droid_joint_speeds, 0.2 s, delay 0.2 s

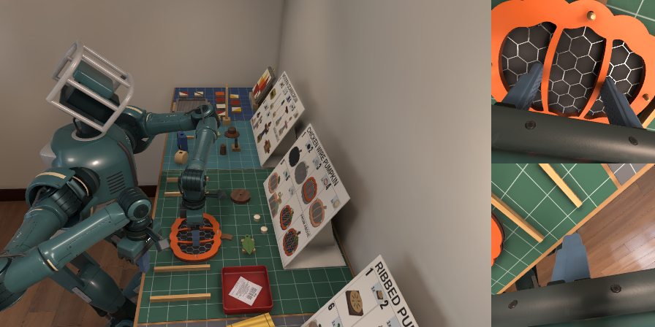R joints 122 76 -98 124 -71 105 -117, 332 -319 108, 0 -1 -100, -23 -97 1, 0. L joints 107 -1 -101 87 -72 80 -77, 394 -90 23, 0 0 -100, 31 -95 0, 71. Torso joints 255. Base. Camera 683 -907 863, -14 82 -55, 98 19 4

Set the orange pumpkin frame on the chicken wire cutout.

[0.00, 0.00, 0.00, 0.00, 0.00, 0.00, 0.00, 1.00, 0.00, 0.00, 0.00, 0.00, 0.00, 0.00, 0.00, 0.22, 0.000, 0.000, 0.000, 0.00]
